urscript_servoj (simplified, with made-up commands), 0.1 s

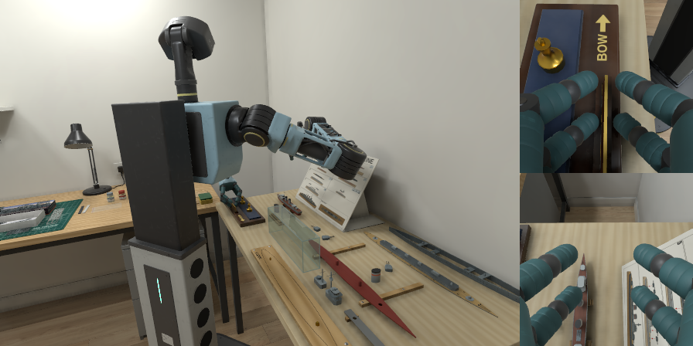R joints 42 53 -40 110 73 -56 82, 559 -140 251, 51 58 -64, 75 -66 0, 39, tips 19 -28 131, 19 27 131, -19 28 131, -19 -28 131. L joints 32 33 -48 82 94 -93 -9, 372 95 56, -50 -58 -64, -76 65 0, 12, tips 19 14 131, 19 -14 131, -19 -14 131, -19 14 131. Torso joints 731. Base. Camera -670 -658 537, 83 48 -27, 49 -87 -6
right: servoj([0.7350, 0.9238, -0.7007, 1.9226, 1.2787, -0.9793, 1.4345])
right: rq_move(165)
right: set_thumb([0.019, -0.028, 0.131])
right: set_index([0.019, 0.027, 0.131])
right: set_middle([-0.019, 0.028, 0.131])
right: set_ring([-0.019, -0.028, 0.131])
left: servoj([0.5590, 0.5771, -0.8294, 1.4277, 1.6459, -1.6224, -0.1633])
left: rq_move(228)
left: set_thumb([0.019, 0.014, 0.131])
left: set_index([0.019, -0.014, 0.131])
left: set_middle([-0.019, -0.014, 0.131])
left: set_ring([-0.019, 0.014, 0.131])
set_torso([0.731])
set_base([0.000, 0.000, 0.0000])

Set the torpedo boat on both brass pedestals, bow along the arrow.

right: rq_move(166)
right: set_index([0.019, 0.028, 0.131])
right: set_middle([-0.019, 0.027, 0.131])
right: set_ring([-0.019, -0.027, 0.131])
left: servoj([0.5620, 0.5832, -0.8243, 1.4473, 1.6519, -1.6286, -0.1461])
left: rq_move(224)
left: set_thumb([0.019, 0.016, 0.131])
left: set_index([0.019, -0.016, 0.131])
left: set_middle([-0.019, -0.016, 0.131])
left: set_ring([-0.019, 0.016, 0.131])
set_base([0.000, 0.000, -0.0001])
